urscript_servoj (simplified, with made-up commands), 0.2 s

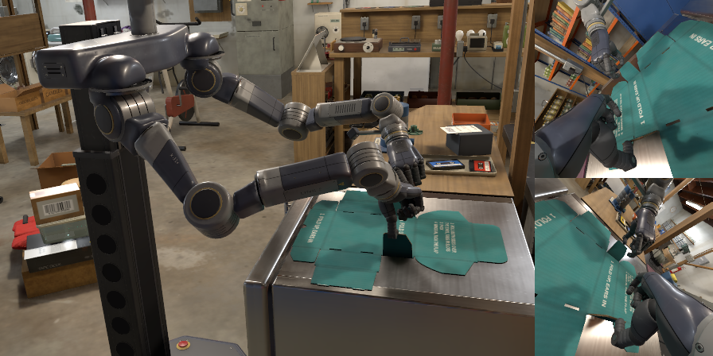R joints 23 62 -49 55 77 -70 -67, 648 -106 913, 24 8 -97, 22 97 13, 31, tips 16 16 107, 16 79 109, 6 44 74, -10 41 66, -22 39 60. L joints 22 62 -50 55 77 -68 -65, 648 90 910, 24 -8 -97, -23 96 -13, 31, tips 16 -15 107, 16 -79 108, 6 -44 74, -10 -40 66, -22 -39 59. Torso joints 558. Base. Camera 693 -1168 1438, -28 89 -36, 96 29 -5
right: servoj([0.4074, 1.0824, -0.8541, 0.9524, 1.3478, -1.2287, -1.1775])
right: rq_move(174)
right: set_thumb([0.016, 0.016, 0.107])
right: set_index([0.016, 0.079, 0.109])
right: set_middle([0.006, 0.044, 0.074])
right: set_ring([-0.010, 0.041, 0.066])
right: set_little([-0.022, 0.039, 0.060])
left: servoj([0.3875, 1.0780, -0.8795, 0.9672, 1.3396, -1.1903, -1.1344])
left: rq_move(172)
left: set_thumb([0.016, -0.015, 0.107])
left: set_index([0.016, -0.079, 0.108])
left: set_middle([0.006, -0.044, 0.074])
left: set_ring([-0.010, -0.040, 0.066])
left: set_little([-0.022, -0.039, 0.059])
set_torso([0.558])
set_base([0.000, 0.000, 0.0000])

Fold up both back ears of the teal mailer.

right: servoj([0.4031, 1.0613, -0.8453, 0.9318, 1.3637, -1.2140, -1.2114])
right: rq_move(170)
right: set_thumb([0.020, 0.017, 0.108])
right: set_index([0.016, 0.076, 0.108])
right: set_little([-0.021, 0.038, 0.060])
left: servoj([0.3777, 1.0602, -0.8742, 0.9480, 1.3524, -1.1737, -1.1600])
left: rq_move(175)
left: set_thumb([0.019, -0.018, 0.108])
left: set_index([0.016, -0.076, 0.108])
left: set_middle([0.006, -0.044, 0.075])
left: set_little([-0.021, -0.039, 0.059])
set_torso([0.557])
set_base([0.000, 0.000, 0.0001])
